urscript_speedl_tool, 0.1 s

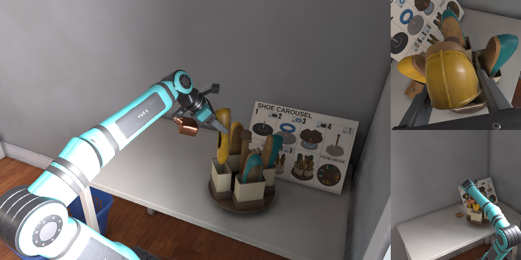R 93 589 963, 69 72 12, 17 0 -98, 57. Camera 925, 0 53 85, 100 0 0

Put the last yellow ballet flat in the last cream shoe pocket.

speedl(in_tool([-0.024, -0.002, 0.033, 0.00, 0.00, 0.00]), a=5)
rq_move(152)
